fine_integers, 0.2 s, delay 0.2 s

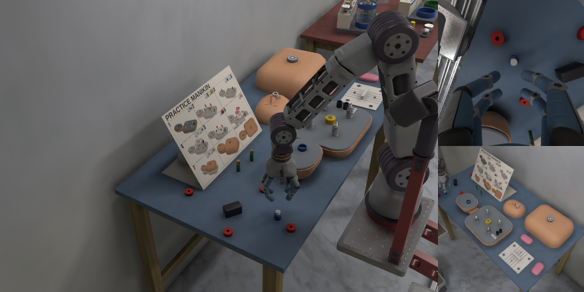R 621 196 85, 1 -1 -100, 83 56 0, 34, tips 18 -25 146, 18 25 147, -18 25 147, -18 -25 147. Base. Camera 129 1196 1108, 47 -65 -60, -83 -55 -5
62067,19602,8472,14708,27621,-115,3413,1841,-2513,14641,1842,2500,14661,-1842,2472,14668,-1842,-2468,14668,0,0,0

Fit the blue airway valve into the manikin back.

61921,21127,6135,14729,27662,-8,3409,1841,-2562,14635,1842,2581,14658,-1842,2415,14679,-1842,-2412,14679,-2,9,2
